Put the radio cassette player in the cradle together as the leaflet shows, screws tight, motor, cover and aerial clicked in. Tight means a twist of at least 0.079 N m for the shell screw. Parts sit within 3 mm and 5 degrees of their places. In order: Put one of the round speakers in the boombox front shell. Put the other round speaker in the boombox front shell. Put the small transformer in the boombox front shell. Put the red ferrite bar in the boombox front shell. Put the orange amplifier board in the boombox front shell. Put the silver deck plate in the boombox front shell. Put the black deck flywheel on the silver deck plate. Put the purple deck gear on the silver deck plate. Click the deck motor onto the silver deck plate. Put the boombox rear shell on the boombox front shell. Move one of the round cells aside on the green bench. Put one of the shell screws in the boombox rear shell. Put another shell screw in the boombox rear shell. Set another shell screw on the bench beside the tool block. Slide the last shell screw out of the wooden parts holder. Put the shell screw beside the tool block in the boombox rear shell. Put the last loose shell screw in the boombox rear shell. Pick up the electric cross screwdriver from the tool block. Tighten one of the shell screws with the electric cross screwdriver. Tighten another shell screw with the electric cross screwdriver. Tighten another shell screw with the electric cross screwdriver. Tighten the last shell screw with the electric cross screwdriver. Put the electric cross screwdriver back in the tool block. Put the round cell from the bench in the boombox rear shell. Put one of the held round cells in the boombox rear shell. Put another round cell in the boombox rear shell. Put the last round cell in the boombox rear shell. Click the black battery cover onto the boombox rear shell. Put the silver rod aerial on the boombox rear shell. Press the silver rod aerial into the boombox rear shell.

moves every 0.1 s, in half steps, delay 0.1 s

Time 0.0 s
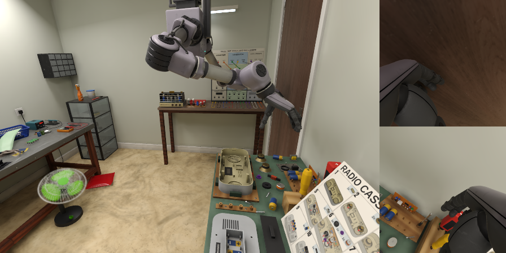C521 R579565422500600500598500481096t515488623i526605624m505606625r484606622l460602603e476496417 L662594630500600500402500519096t515512623i526395624m505394625r484394622l460398603e558545628

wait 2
Rr501490501l500498501
Rr504458494l505476507
Rr505437467l511447495
Rr503451447l512441467
Rr501480455l507464454
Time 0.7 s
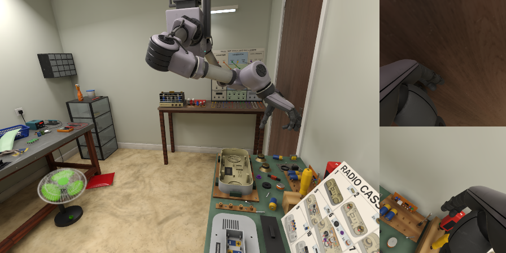C521 R579565422500600500598500481096t515488623i526605624m505606625r489548601l470558605e476496417 L662594630500600500402500519096t515512623i526395624m505394625r484394622l460398603e558545628

Rl501492467
Rr500501493l499502486
Rl500501494
R501506504500498500500t500504501i500497501m500496500r500500499 L496502495501500494500
R504516515502494499500t500507501i499493501m500493500 L490508487500502487500
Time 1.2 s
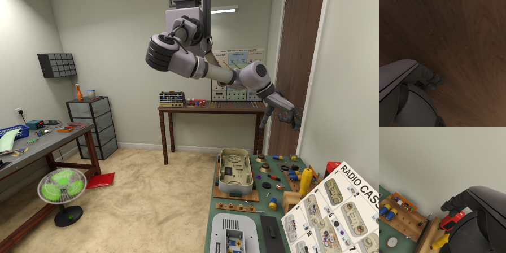C521 R579565422500600500598500482096t515489623i526605625m505605625r489540566l473538560e475499418 L662594630501600500402501519096t515512623i526395624m505394625r484394622l460398603e557545628

R505534535503488500500t500509501i499490501m500490500 L481512482499504480500
R511550553506482501500t500510500i499490500m500490500 L477510480498504478500
R516566569507476499500t500510500i499491500m500489500 L474506477497504477500
R518572575507474499500t500510500i499491500m500489500 L471502477499504476500
R518574578506474501500i499491500m500490500 L466498473497504474500
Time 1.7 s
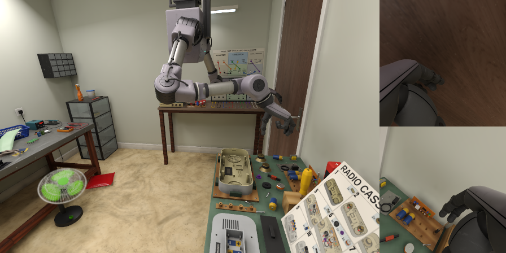C521 R582577434500600505600500496072t515503624i524590626m505590625r489540566l473538560e476528434 L658595625519598499404519522096t515512623i526395624m505394625r484394622l460398603e546550629

R517576579507472499500t500506500i500497500m500495500 L461494470494504474500
R517574579507472499500t500505500i500497500m500497500 L458486472493506472500
R517572576507474499500t500507500i500498500m500497500 L454482470493506472500
R519574579507474499500t501521498i499489499m500489498r500500497l500500498 L449474471492504471500
R517574576507474499500t499500500i500499500m500499500r500500501l500500499 L446470471490504472500
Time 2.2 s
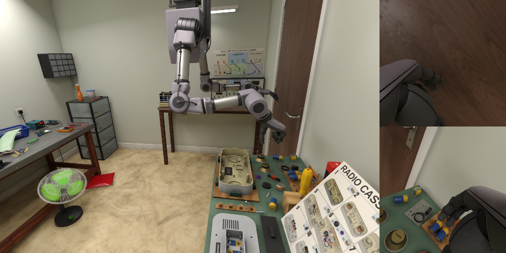C521 R587597456498599511598499521053t515514624i524582626m505581625r489540566l473538560e485550461 L647592617543590493413543524096t515512623i526395624m505394625r484394622l460398603e527555630

R517572573507474499500t500494500i500502500m500503500r500500501l500500501 L442464472490506472500
R517574576507472499500l500500501 L438456473489506470500
R517572573507474499500t500496500 L436448474488504472500
R517570573507474499500 L432444475488504472500
R515562564506478501500 L430438479486504470500
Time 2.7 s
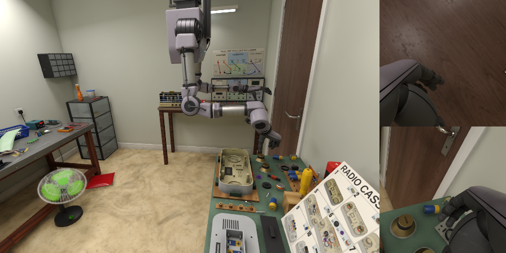C521 R592617476495598517590497544055t515512624i524582626m505581625r489540566l473538559e497557479 L632579610564575483428566522096t515512623i526395624m505394625r484394622l460398603e506554631

R513548551504482499500 L429434482486504470500
R507534535503488500500 L430430486488502472500
R506524523503492500500 L429426488488502472500
R504514515 L429422490486502473500
R502506506500498500500 L429418495486502473500
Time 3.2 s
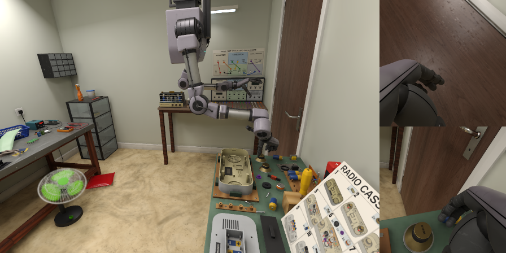C521 R594627487492598520583495555055t515512624i524582626m505582625r489540566l473538559e507557487 L613560605581553475449585515096t515512623i526395624m505394625r484394622l460398603e485548631

L429416498487502474500
R499500498 L433420499487502474500
L436420500487502474500
L438422503489500476500
L444426504490500477500
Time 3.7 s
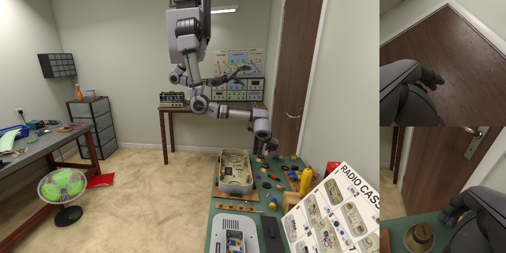C521 R595627487492598520583495556055t515512624i524582626m505582625r489540566l473538559e508557487 L595537604590530469470595505096t515512623i526395624m505394625r484394622l460398603e468538632

L447428504491500479500
L461448503493500485500
L481476502
hold
hold
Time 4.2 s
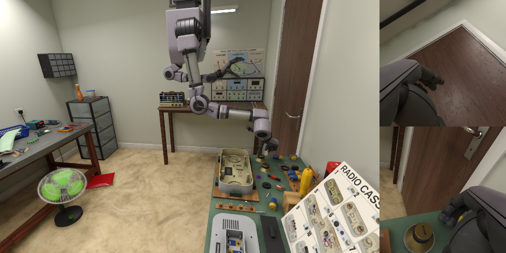C521 R595627487492598520583495556055t515512624i524582626m505582625r489540566l473538559e508557487 L585524605593517468482598499096t515512623i526395624m505394625r484394622l460398603e459530633

hold
hold
R500508510
R501516520
R500524533
R500530538
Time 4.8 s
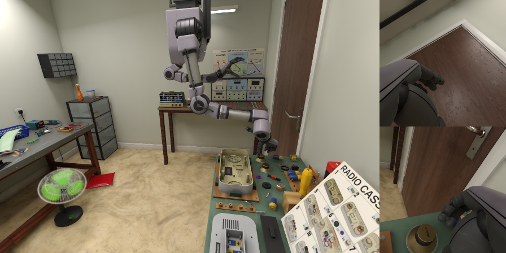C521 R595630491492598520583495556055t515512624i524582626m505582625r489540566l473538559e509557490 L586524605593516468482598499096t515512623i526395624m505394625r484394622l460398603e459530633

R499534531
R499534518
R502528506
R501520502
R500510500
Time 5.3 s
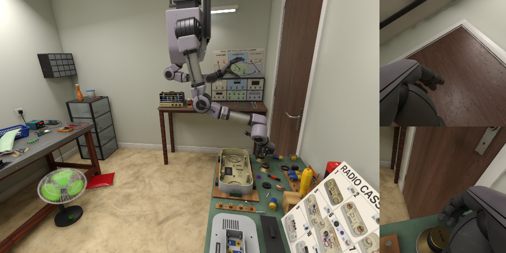C521 R595638496492598520583495556055t515512624i524582626m505582625r489540566l473538559e512557493 L586524605593516468482598499096t515512623i526395624m505394625r484394622l460398603e459530633

hold
hold
Rt500503500i500498500m500499500
Rt500506500i500495500m500495500
hold
Rt500504500i500495500m500496500
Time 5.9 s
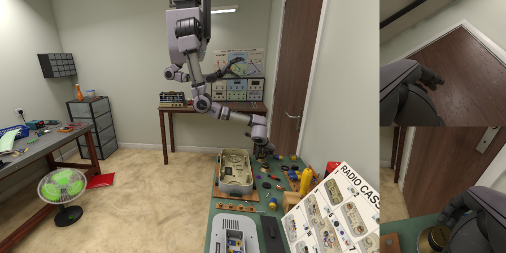C521 R595639496492598520583495556046t515517624i523578626m505578625r489540566l473538559e512557493 L586524605593517468482598499096t515512623i526395624m505394625r484394622l460398603e459530633

Rt500504500i499495500m500496500
Ri499494500m500496500
Rt500504500i499494500m500496500
Rt500504500i499494500m500496500
Rt500504500i499494499m500496500
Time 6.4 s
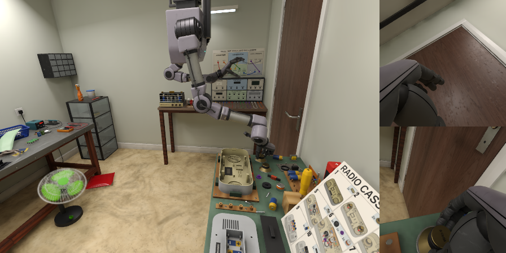C521 R595639496492598520583495556035t515521624i523570626m505572625r489540566l473538559e512557493 L586524605593517468482598499096t515512623i526395624m505394625r484394622l460398603e459530633

Rt500499500i500499499m500496500
Rm500499501
Rt500507499i500496500m500499500r500500499
Rt501513498i499493499m500497499r500500497l500500498
hold
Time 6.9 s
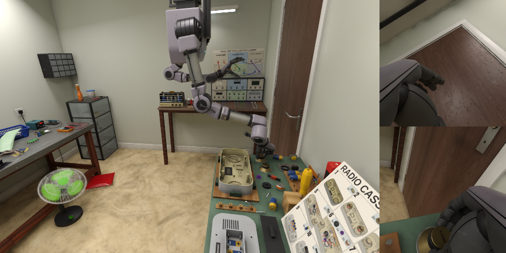C521 R595639495492598520583495556033t515521624i522568626m505570626r489540566l473538559e512557493 L586524605593517468482598499096t515512623i526395624m505394625r484394622l460398603e459530633

Rt501512498m500496498r500500497l500500497
Rt501511498i499493499r500500497
Rr500500497l500500498
Rm500495499r500500497l500500498
hold
R500498500r500501497l500501498
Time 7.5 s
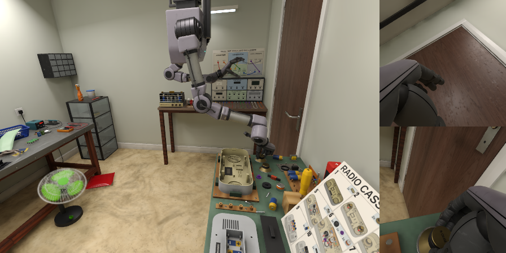C521 R595639496492598520583495556032t515522624i522568626m505569625r489540559l473538555e512557493 L586524605593517468482598499096t515512623i526395624m505394625r484394622l460398603e459530633

R500486500
R500468500r500501498l500501498
R498438501
R494414499t502512497r500501499l500501498
R472410494t502514497i499492498m500495498r500502499
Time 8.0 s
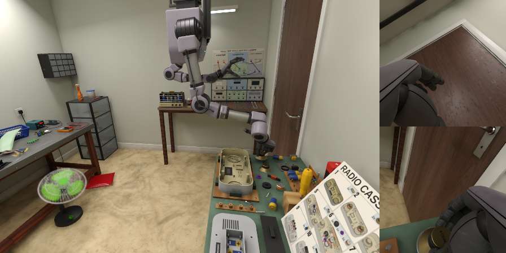C521 R594629496493598520583495556032t515522624i522568626m505569625r488541557l473539552e506558494 L586524605593517468482598499096t515512623i526395624m505394625r484394622l460398603e459530633

R447424488500502500500t502515497m500494498l500501499
R416456487i499491498
R396486488
R384500490
R390504493
